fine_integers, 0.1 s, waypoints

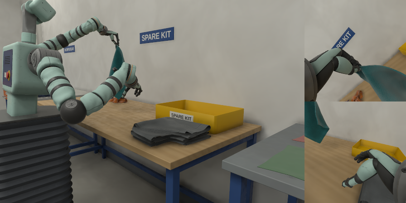R 404 -339 201, 4 64 -77, 100 2 7, 70, tips 12 -2 105, 18 81 105, 4 81 105. L 603 69 492, 42 0 -91, -91 0 -42, 0, tips 13 -35 104, 18 -41 105, 4 -41 106. Base. Camera -262 -1256 349, 66 74 -16, 75 -67 0
40396,-33935,20051,-17936,-18811,-7205,7023,1243,-204,10462,1821,8060,10503,362,8098,10483,60282,6877,49204,-19844,19759,-4404,0,1295,-3530,10428,1821,-4101,10515,408,-4063,10637,0,0,0

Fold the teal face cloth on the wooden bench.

40380,-33947,20055,-17883,-18885,-7171,7027,1252,-214,10377,1817,8079,10500,367,8117,10483,60259,6825,49231,-19774,19831,-4404,0,1687,-6398,8887,1522,-2257,9566,422,-2867,9938,-21,-10,0
